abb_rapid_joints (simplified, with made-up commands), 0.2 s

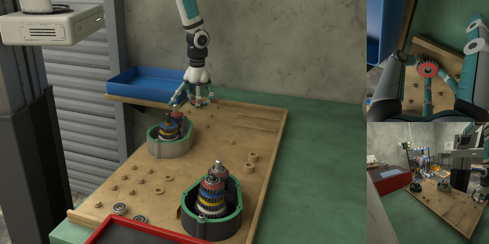R joints -28 60 101 0 19 75, 502 232 27, 0 0 -100, 68 -73 0, 47, tips 0 -31 146, 105 -34 136, 19 25 147, -19 26 146, -105 -34 136. Torso joints 837. Base. Camera 527 -1002 527, -6 90 -43, 100 6 0
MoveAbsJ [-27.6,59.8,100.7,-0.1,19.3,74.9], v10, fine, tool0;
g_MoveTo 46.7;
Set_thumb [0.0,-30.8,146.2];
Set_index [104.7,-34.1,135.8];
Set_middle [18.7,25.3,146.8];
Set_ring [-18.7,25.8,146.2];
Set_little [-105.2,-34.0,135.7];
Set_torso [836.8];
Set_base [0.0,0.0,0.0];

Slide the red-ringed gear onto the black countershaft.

g_MoveTo 32.0;
Set_thumb [0.0,-22.4,143.0];
Set_index [98.8,-32.1,139.8];
Set_middle [14.2,18.9,144.3];
Set_ring [-15.2,21.3,144.2];
Set_little [-99.2,-32.0,139.7];
Set_base [0.0,-0.1,0.0];
